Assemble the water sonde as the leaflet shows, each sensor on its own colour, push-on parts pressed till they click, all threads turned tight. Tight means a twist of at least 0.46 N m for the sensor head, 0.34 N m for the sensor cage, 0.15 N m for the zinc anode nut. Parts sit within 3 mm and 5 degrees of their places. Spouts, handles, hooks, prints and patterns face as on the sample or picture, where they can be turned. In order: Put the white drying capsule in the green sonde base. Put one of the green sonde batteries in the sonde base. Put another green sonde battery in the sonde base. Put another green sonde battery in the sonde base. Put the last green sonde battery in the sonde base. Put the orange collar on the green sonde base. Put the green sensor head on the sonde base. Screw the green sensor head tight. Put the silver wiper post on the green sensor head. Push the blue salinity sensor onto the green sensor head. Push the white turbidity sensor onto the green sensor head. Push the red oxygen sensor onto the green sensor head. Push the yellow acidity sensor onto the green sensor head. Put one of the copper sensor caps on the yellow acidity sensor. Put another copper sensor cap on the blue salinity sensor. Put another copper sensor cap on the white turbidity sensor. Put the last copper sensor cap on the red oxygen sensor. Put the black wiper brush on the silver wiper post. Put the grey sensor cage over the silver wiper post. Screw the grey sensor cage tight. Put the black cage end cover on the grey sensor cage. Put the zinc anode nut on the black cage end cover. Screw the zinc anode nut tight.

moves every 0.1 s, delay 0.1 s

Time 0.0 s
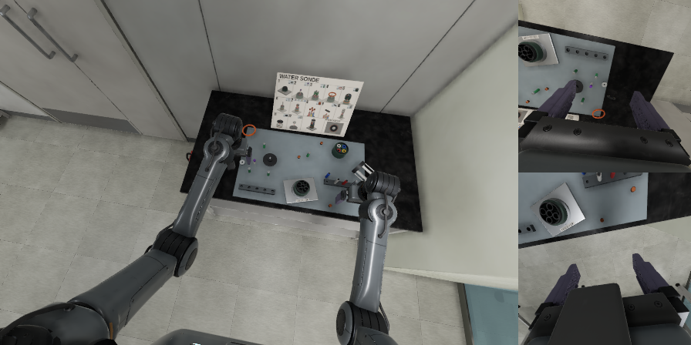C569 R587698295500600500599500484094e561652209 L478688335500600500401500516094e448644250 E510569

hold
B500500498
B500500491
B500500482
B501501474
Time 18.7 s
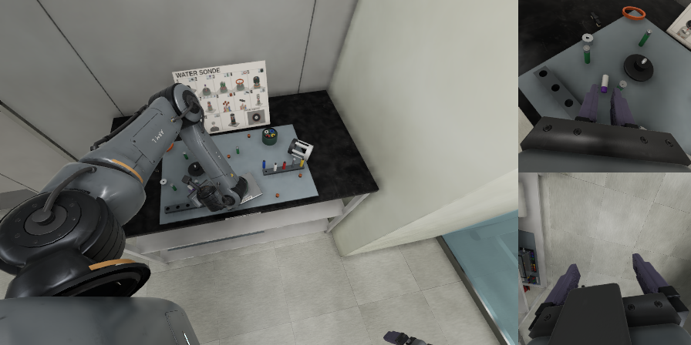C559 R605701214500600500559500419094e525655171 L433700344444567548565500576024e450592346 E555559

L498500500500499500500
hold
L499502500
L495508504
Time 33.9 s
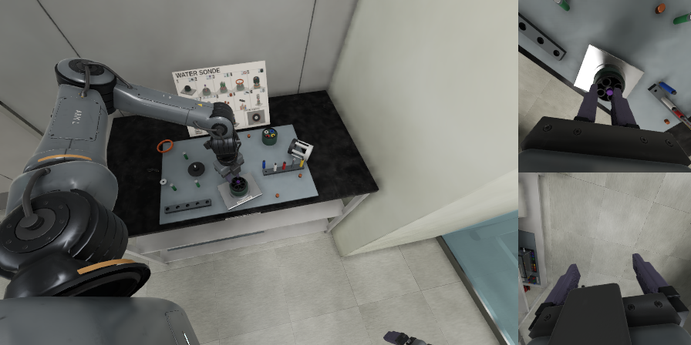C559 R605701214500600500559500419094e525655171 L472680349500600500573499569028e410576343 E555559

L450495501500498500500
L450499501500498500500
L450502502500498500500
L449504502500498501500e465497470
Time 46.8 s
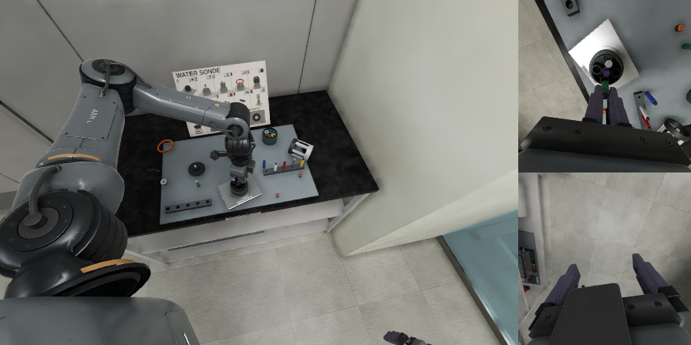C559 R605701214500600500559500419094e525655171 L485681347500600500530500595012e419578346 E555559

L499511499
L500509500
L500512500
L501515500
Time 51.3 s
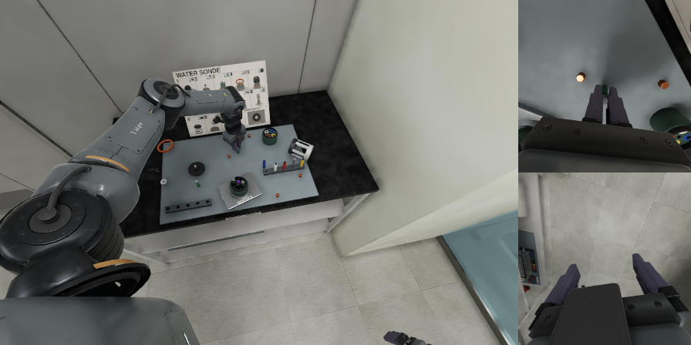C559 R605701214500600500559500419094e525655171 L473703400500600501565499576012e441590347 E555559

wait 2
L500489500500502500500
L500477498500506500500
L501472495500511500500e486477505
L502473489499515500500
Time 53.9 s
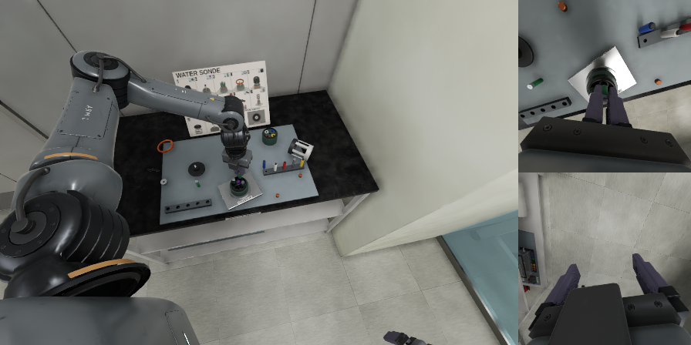C559 R605701214500600500559500419094e525655171 L481680355500600500595500470012e418574346 E555559

hold
hold
L500505499499499500500
L499511499
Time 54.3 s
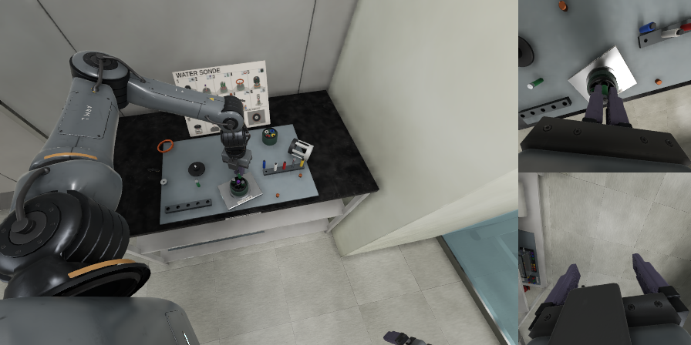C559 R605701214500600500559500419094e525655171 L481681354501600500596500471012e418574346 E555559

L499512499
L499510500
L500511500
L500514500
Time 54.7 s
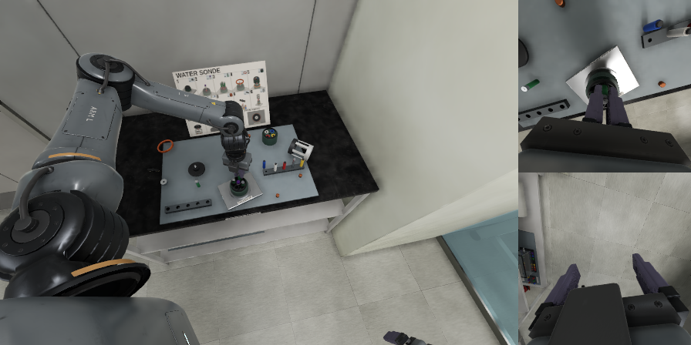C559 R605701214500600500559500419094e525655171 L481686354501600500596499471012e419575346 E555559

L500514500
L500512500
L500507500
hold
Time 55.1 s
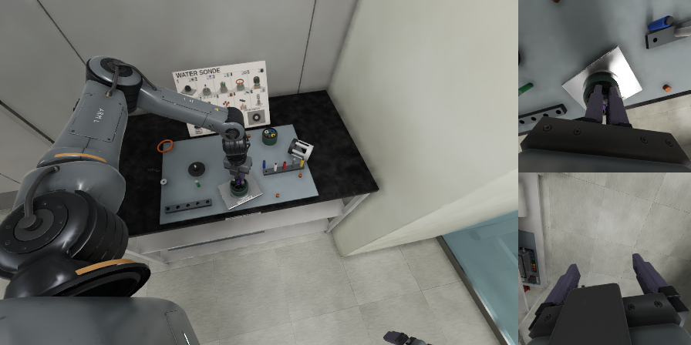C559 R605701214500600500559500419094e525655171 L481691354500600499596499471012e421577347 E555559

hold
L499502500500500500514
hold
hold
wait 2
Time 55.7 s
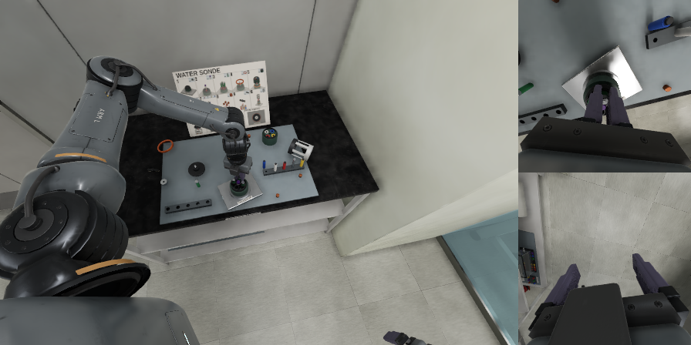C559 R605701214500600500559500419094e525655171 L480691354500600499596500471026e422577347 E555559

hold
L500497500
L500487500
L498477500
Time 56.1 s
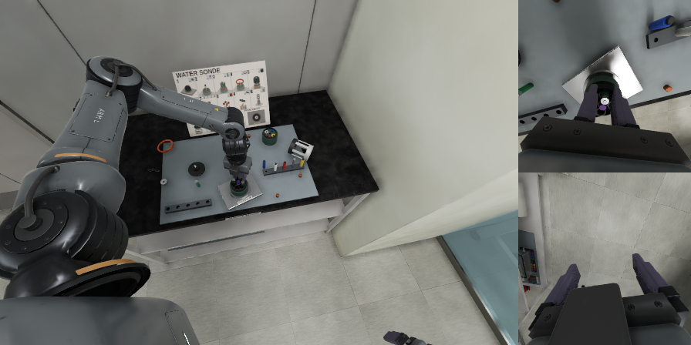C559 R605701214500600500559500419094e525655171 L480690354500600499596500471026e421577347 E555559

L485473500
L469476499500500500506
L457487499500501501500
L452498499
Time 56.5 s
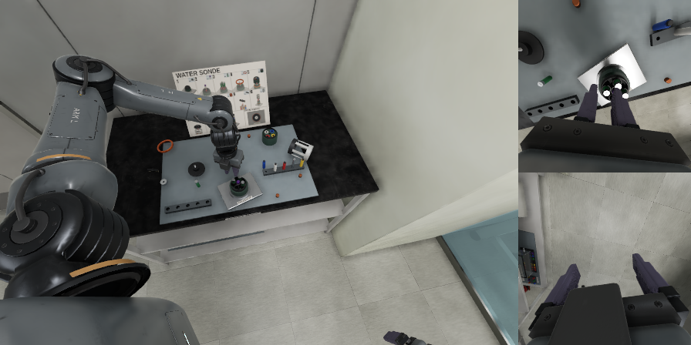C559 R605701214500600500559500419094e525655171 L471680354501600500596499471026e410574344 E555559

L451505499500501500500
L451510499
L452514499500501500500
L455518499e472501478
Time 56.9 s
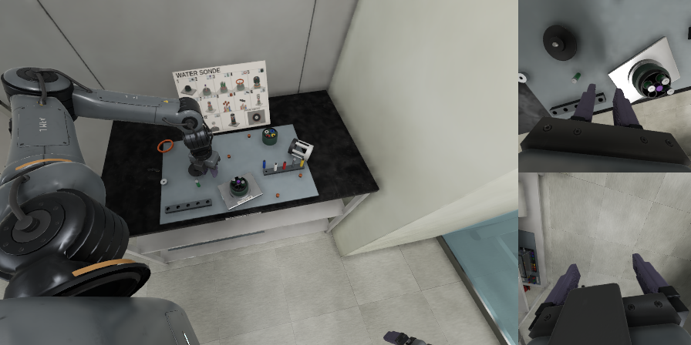C559 R605701214500600500559500419094e525655171 L449683353500600500595500470032e392574334 E555559

L463521499e481503484
L473522499500501500500
L483520500
L492517500
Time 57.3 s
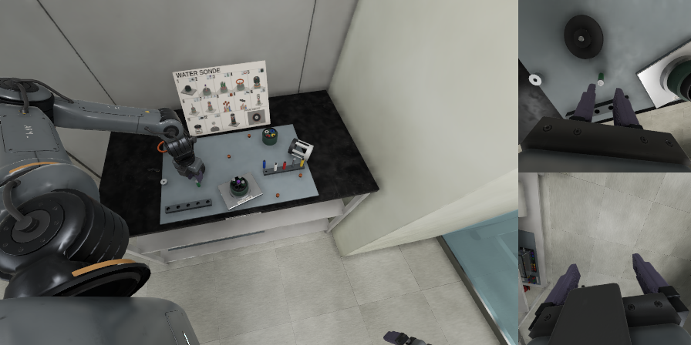C559 R605701214500600500559500419094e525655171 L434692353500600499595500468032e384575327 E555559

L498509500e505496506
L499503500e503496503
hold
hold
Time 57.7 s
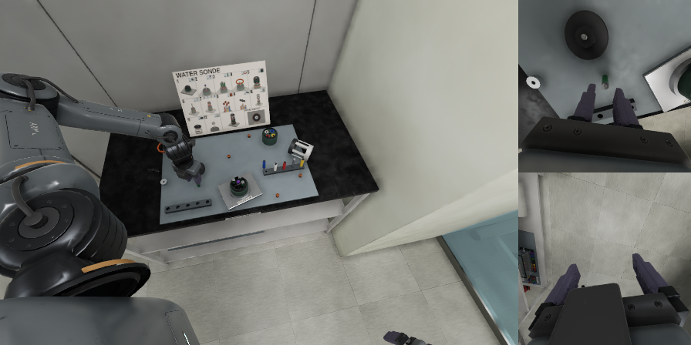C559 R605701214500600500559500419094e525655171 L433695353500600499595500468032e385574329 E555559

L501508501
L501517501
L501517501
L500512500501500500468
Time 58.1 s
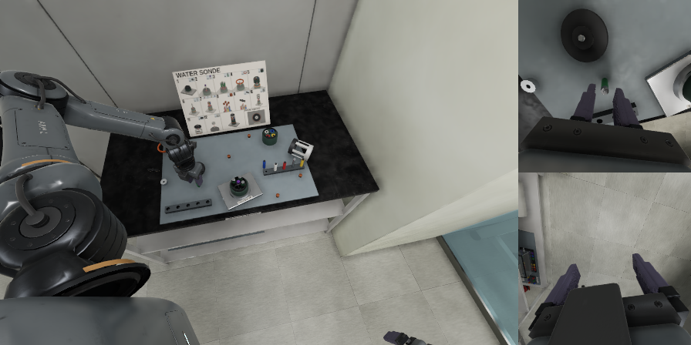C559 R605701214500600500559500419094e525655171 L433701353500600500595500468032e389575332 E555559

L500506500
L499503500
L500501500
hold
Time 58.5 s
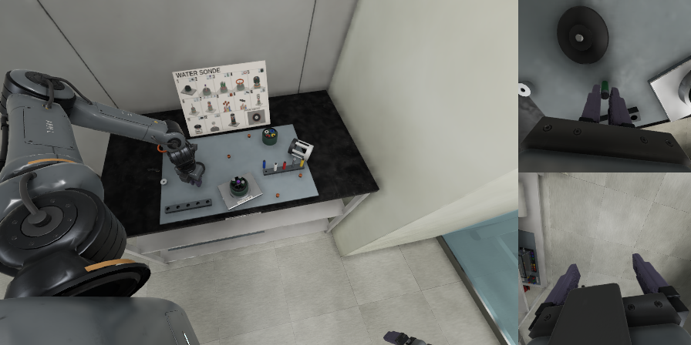C559 R605701214500600500559500419094e525655171 L433703353500600500595500468013e390575333 E555559

hold
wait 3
L500488500
L503474499
L512465497
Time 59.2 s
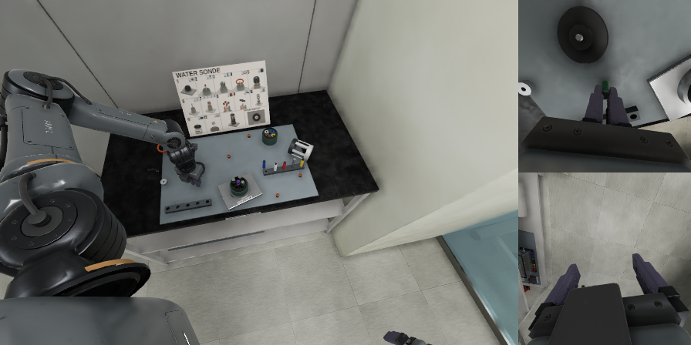C559 R605701214500600500559500419094e525655171 L433700353500600500595500468012e389575332 E555559

L523462495499499500500
L533465492
L539470491500499500500
L543476490
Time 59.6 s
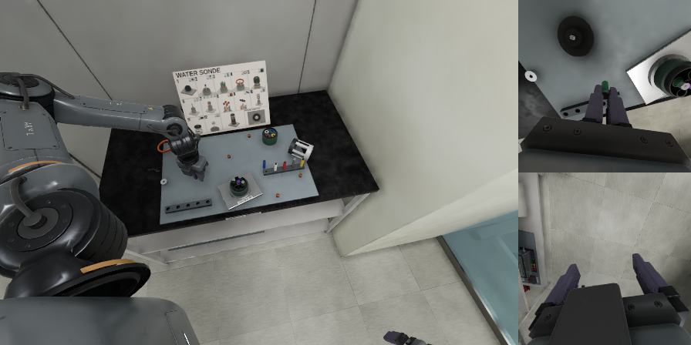C559 R605701214500600500559500419094e525655171 L443685351500600500595500469012e386573329 E555559

L545481489
L547486488500499500500
L547490489
L542498490
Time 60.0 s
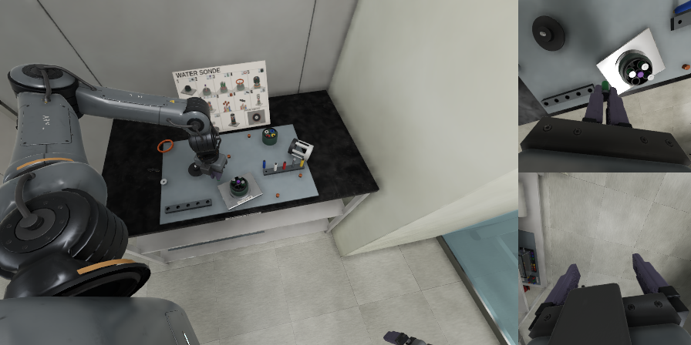C559 R605701214500600500559500419094e525655171 L462676346500600501595500470012e397574337 E555559

L534506492
L519512495
L507514498500499500500
L500510499
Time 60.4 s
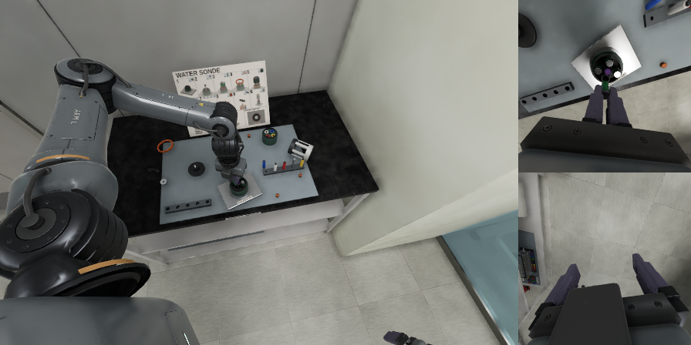C559 R605701214500600500559500419094e525655171 L477677343500600501596500471012e411576344 E555559

L499503500
hold
hold
L500506500499501500500
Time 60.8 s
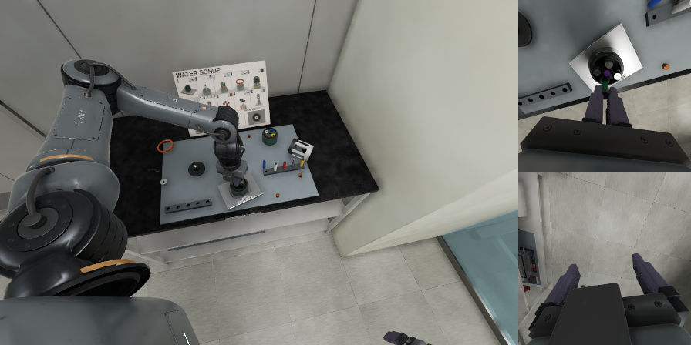C559 R605701214500600500559500419094e525655171 L477680343500600501596500471012e412577344 E555559

L500512500
L499512499
L500510500
L500512501
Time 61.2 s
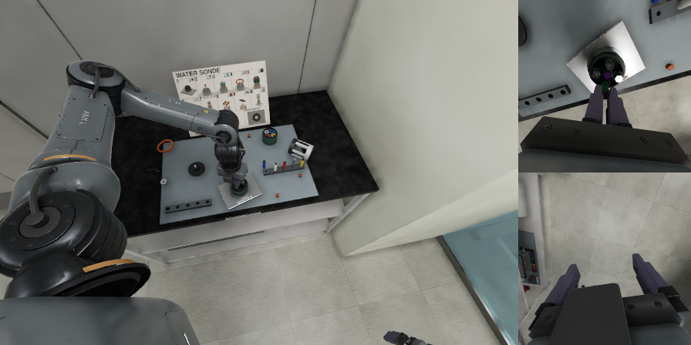C559 R605701214500600500559500419094e525655171 L477684343500600500596500471012e413578345 E555559

L500514501
L501513500
L500512500e506500502
L500507500
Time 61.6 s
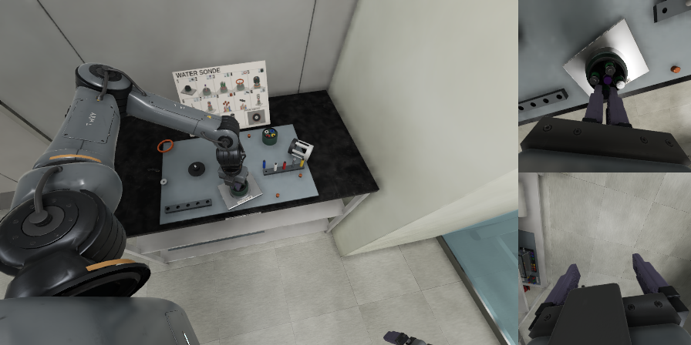C559 R605701214500600500559500419094e525655171 L477690343500600500596500471012e415580345 E555559

hold
hold
L499502500500500500514
hold
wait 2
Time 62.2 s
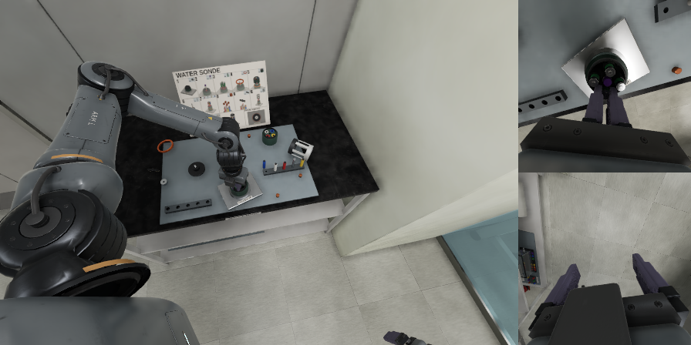C559 R605701214500600500559500419094e525655171 L477691343500600500596500470012e417579345 E555559

hold
hold
L500497500
L500487500
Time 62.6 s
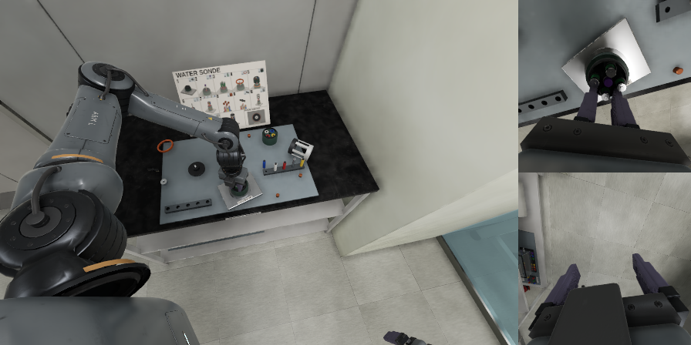C559 R605701214500600500559500419094e525655171 L477691343500600500596500471026e417579346 E555559

L498476501500499500500
L488470509500493500500
L477470517500487500540
L467479523501485500540
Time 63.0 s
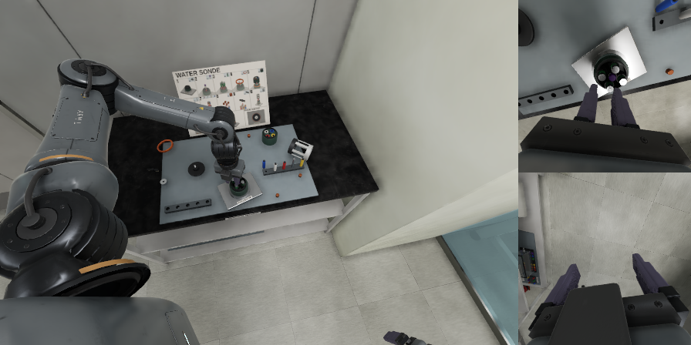C559 R605701214500600500559500419094e525655171 L473680346500600500597500478026e411576344 E555559

L461489528501484500540
L459495530501483500540
L458498530501482500540
L459500530501483500540
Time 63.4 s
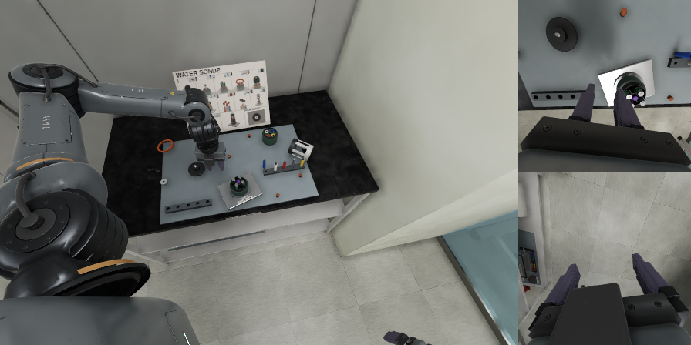C559 R605701214500600500559500419094e525655171 L456676358500600502600499503042e395574336 E555559

L459501530501483500540
L459503530501483500531
L458505530502483500500e489501490
L458506530502483501500e491501492
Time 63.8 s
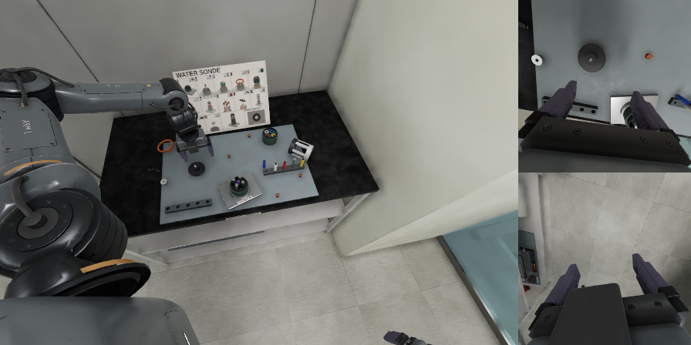C559 R605701214500600500559500419094e525655171 L438676371500600503596499529094e387572330 E555559

L460506529501483501500e496501496
L459508529501483501500
L459510529501483501500
L459511529501483501500
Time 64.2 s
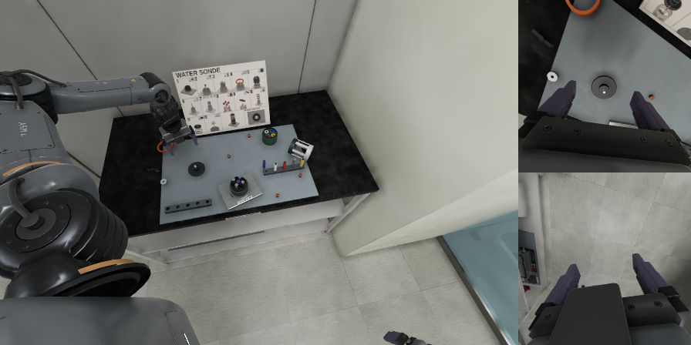C559 R605701214500600500559500419094e525655171 L419680384498600504584500554094e385573328 E555559

L461512529502483500500
L461515528502483501500
L461517528501483501500
L463520527501483501500
